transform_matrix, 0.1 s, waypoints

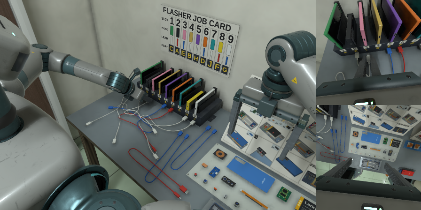R 490 -325 287, 0 0 -100, 0 -100 0, 128. L 687 245 26, 66 -4 -75, -6 -100 0, 15. Base. Camera 12 -391 756, 59 50 -64, 64 -77 -1
right matrix: 1.000 0.000 -0.002 0.490 0.000 -1.000 0.001 -0.325 -0.002 -0.001 -1.000 0.287; gripper: 0.128
left matrix: 0.746 -0.064 0.663 0.687 -0.048 -0.998 -0.042 0.245 0.664 0.000 -0.748 0.026; gripper: 0.015
base: 0.000 0.000 0.000

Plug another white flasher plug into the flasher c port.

right matrix: 1.000 0.000 -0.001 0.490 0.000 -1.000 0.001 -0.325 -0.001 -0.001 -1.000 0.287
left matrix: 0.746 -0.064 0.663 0.695 -0.048 -0.998 -0.042 0.246 0.664 0.000 -0.748 0.027; gripper: 0.000
